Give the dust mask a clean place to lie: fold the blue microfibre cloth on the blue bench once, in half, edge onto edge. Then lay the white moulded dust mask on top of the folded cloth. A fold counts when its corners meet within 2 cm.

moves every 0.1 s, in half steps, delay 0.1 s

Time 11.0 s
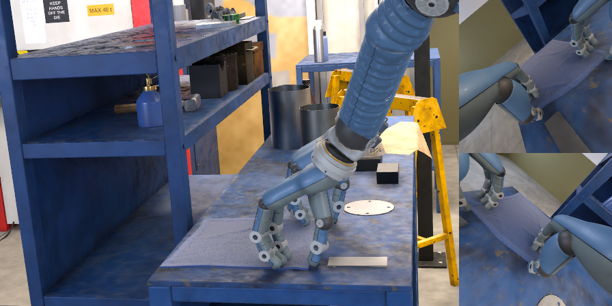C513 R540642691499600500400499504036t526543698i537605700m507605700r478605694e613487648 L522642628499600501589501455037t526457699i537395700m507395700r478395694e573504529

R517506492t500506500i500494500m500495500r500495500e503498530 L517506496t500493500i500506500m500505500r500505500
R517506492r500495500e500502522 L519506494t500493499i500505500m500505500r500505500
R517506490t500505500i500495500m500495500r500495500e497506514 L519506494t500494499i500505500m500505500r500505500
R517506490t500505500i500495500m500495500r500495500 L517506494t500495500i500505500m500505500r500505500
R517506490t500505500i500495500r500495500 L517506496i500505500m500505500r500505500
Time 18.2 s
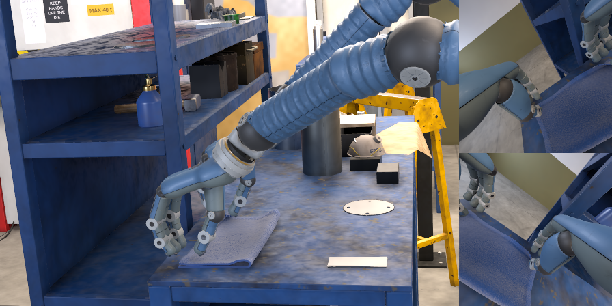C513 R482635706483599503403483514022t526551698i537599700m507599699r478599694e607506671 L464635643483598506592518466022t526449698i537401700m507401700r478400694e571530547

R507454495 L503450494501500506500
R513450491 L509448493
R519454492 L515450495
R519458492 L517456496
R517474494 L513470495
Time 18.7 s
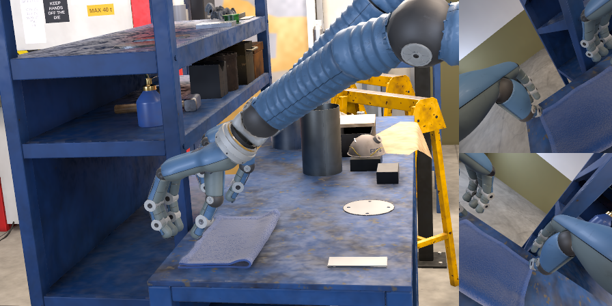C513 R483625705480598503403480514022t526551698i537599700m507599699r478599694e609499669 L464625643480598507592521466022t526449698i537401700m507401700r478400694e572522545

R513488493 L509484495
hold
hold
hold
hold
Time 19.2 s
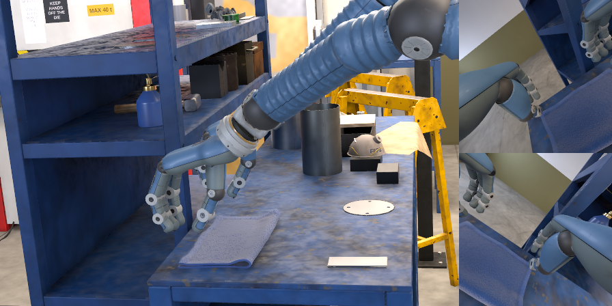C513 R483624705480598503403480514022t526551698i537599700m507599699r478599694e610498669 L465624643481598507592520466022t526449698i537401700m507401700r478400694e572521545

hold
R509496495 L507494495
R507494495
hold
R507496495
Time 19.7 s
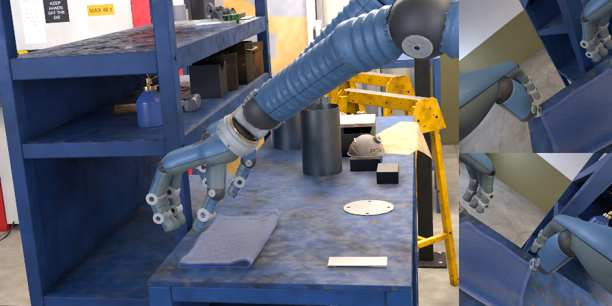C513 R483623705480598503403480514022t526551698i537599700m507599699r478599694e610497669 L465623643481598507592521466022t526449698i537401700m507401700r478400694e572520545

hold
hold
R533484495t500495500i500505500m500505500r500506500 L523484490t500505500i500495500m500495500r500495500
R559466498t500486500i500514500m500514500r500513500 L540472482t500513500i500486500m500487500r500487500
R585446511t500479500i500521500m500517500r500518500 L556458468500500498500t500521500i500479500m500479500r500486500
R604440521500502500500t500474500i500524500m500518500r500525500 L563450452499502494500t500524500i500476500m500477500r500480500
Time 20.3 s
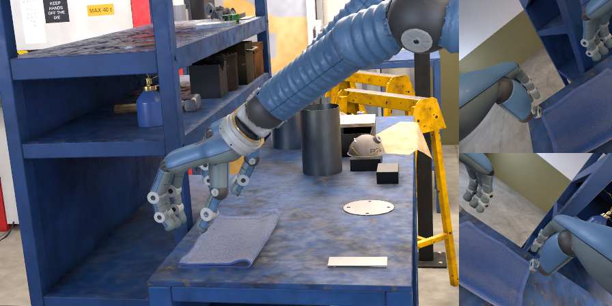C513 R488620706479598503403479515039t526542698i537608700m507608699r478608694e613490666 L468621641480598507592521466039t526458698i537392700m507392699r478392694e573512541

R615444532498504496500t500473500i500526500m500520501r500520501 L565452438497502490500m500484500r500484500
R619450538497508494500t500473500i500526500m500522501r500525500 L562454428495502487500r500487500e504446442
R616450542497508492500t500474500i500526500m500525501r500524500 L560458426493502485500e504452440
R616450544497510490500t500482500i500518500m500524500r500523499 L558456424493502485500r500498500e505456436
R614448544497510490500t500490500m500517499 L558456422493500485500e503464430
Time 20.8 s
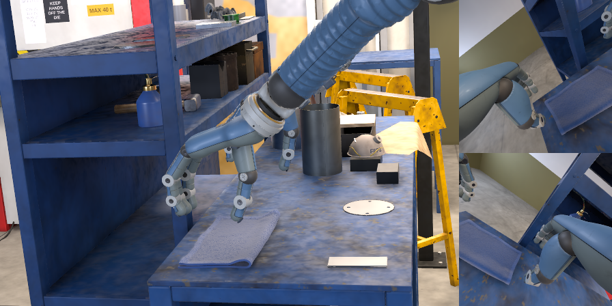C513 R509608714478598504404478519111t526505698i537646700m507638701r478643695e622476663 L481612629485599506592516465079t526478698i537372700m507372700r478372694e575498530

R616448546497510490500 L559456420493500485500
R616448546495510491500 L559456420493500485500
R614446548495512491500 L558456422493502485500
R614446548495512491500 L556456421493502485500
R611446550497514490500 L556458421493502487500
